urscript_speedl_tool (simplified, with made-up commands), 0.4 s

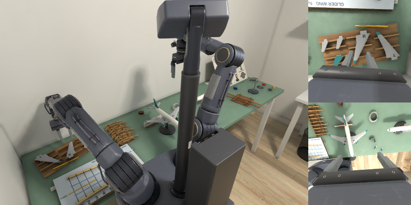R 150 458 1042, 0 100 0, 82 0 58, 110. L -507 753 830, 14 96 -22, -84 0 -54, 40. Base. Camera 848, -1 53 85, 100 1 0

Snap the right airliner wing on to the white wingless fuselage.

right: speedl(in_tool([0.000, 0.000, 0.000, 0.00, 0.00, 0.00]), a=5)
right: rq_move(0)
left: speedl(in_tool([-0.048, -0.009, 0.090, 0.00, 0.00, 0.00]), a=5)
left: rq_move(162)
set_base([0.000, 0.000, 0.000])
